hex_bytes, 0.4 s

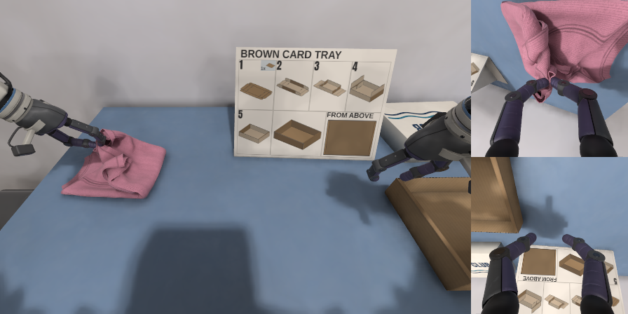R 301 304 251, 0 97 26, -100 0 -2, 43, tips 0 -30 146, 0 30 147. L -345 340 383, 39 86 32, -92 40 6, 0, tips 0 8 143, 0 -8 143. Base. Head 0 45. Camera 1245, 0 71 70, 100 0 0

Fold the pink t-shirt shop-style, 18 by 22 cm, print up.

8007FA802800800800A848008008008008008007FC8417F18437FF7E8FFF800800800800800800800800800800800
